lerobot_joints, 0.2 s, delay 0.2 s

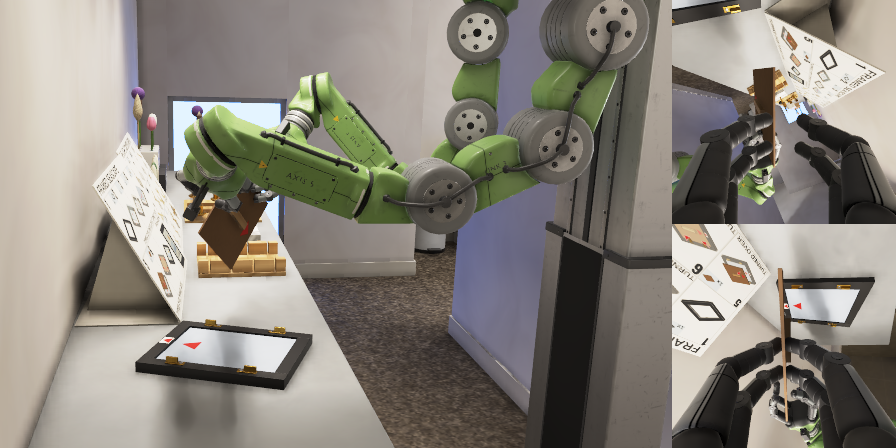R joints 25 0 12 125 95 -136 -101, 498 -210 256, 56 48 -68, -79 54 -27, 0, tips 19 -6 146, 18 6 146, -18 7 146, -18 -6 146. L joints -5 17 35 57 104 -116 -152, 579 -76 285, -1 -91 -42, 86 -22 45, 26, tips 18 21 146, 18 -21 146, -18 -21 146, -18 21 146. Torso joints 769. Base. Camera 642 1145 510, -21 -95 -23, -98 21 4
{"right_j1.pos": 25.0, "right_j2.pos": -0.1, "right_j3.pos": 12.3, "right_j4.pos": 124.5, "right_j5.pos": 95.1, "right_j6.pos": -135.7, "right_j7.pos": -101.4, "right_grip.pos": 0, "right_thumb_x.pos": 18.6, "right_thumb_y.pos": -6.0, "right_thumb_z.pos": 145.7, "right_index_x.pos": 18.4, "right_index_y.pos": 6.5, "right_index_z.pos": 145.9, "right_middle_x.pos": -18.4, "right_middle_y.pos": 6.9, "right_middle_z.pos": 145.8, "right_ring_x.pos": -18.4, "right_ring_y.pos": -5.6, "right_ring_z.pos": 146.2, "left_j1.pos": -4.8, "left_j2.pos": 17.1, "left_j3.pos": 35.3, "left_j4.pos": 57.4, "left_j5.pos": 104.5, "left_j6.pos": -116.3, "left_j7.pos": -151.5, "left_grip.pos": 21, "left_thumb_x.pos": 18.4, "left_thumb_y.pos": 21.2, "left_thumb_z.pos": 146.4, "left_index_x.pos": 18.4, "left_index_y.pos": -20.8, "left_index_z.pos": 146.2, "left_middle_x.pos": -18.4, "left_middle_y.pos": -20.8, "left_middle_z.pos": 146.3, "left_ring_x.pos": -18.4, "left_ring_y.pos": 21.1, "left_ring_z.pos": 146.3, "t1.pos": 769.2, "forward.pos": 0.0, "left.pos": 0.0, "turn_left.pos": 0.0}

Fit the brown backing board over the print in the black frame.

{"right_j1.pos": 26.1, "right_j2.pos": -0.4, "right_j3.pos": 12.3, "right_j4.pos": 124.6, "right_j5.pos": 96.1, "right_j6.pos": -136.1, "right_j7.pos": -101.6, "right_grip.pos": 0, "right_thumb_x.pos": 18.6, "right_thumb_y.pos": 16.8, "right_thumb_z.pos": 131.8, "right_index_x.pos": 18.4, "right_index_y.pos": -26.5, "right_index_z.pos": 124.9, "right_middle_x.pos": -18.4, "right_middle_y.pos": -26.2, "right_middle_z.pos": 123.7, "right_ring_x.pos": -18.4, "right_ring_y.pos": 28.6, "right_ring_z.pos": 122.5, "left_j1.pos": -5.4, "left_j2.pos": 16.5, "left_j3.pos": 35.7, "left_j4.pos": 58.1, "left_j5.pos": 104.0, "left_j6.pos": -116.0, "left_j7.pos": -151.1, "left_grip.pos": 21, "left_thumb_x.pos": 18.4, "left_thumb_y.pos": 21.3, "left_thumb_z.pos": 146.3, "left_index_x.pos": 18.4, "left_index_y.pos": -20.9, "left_index_z.pos": 146.1, "left_middle_x.pos": -18.4, "left_middle_y.pos": -20.5, "left_middle_z.pos": 146.3, "left_ring_x.pos": -18.4, "left_ring_y.pos": 21.1, "left_ring_z.pos": 146.2, "t1.pos": 769.2, "forward.pos": 56.2, "left.pos": 78.6, "turn_left.pos": -3.5}
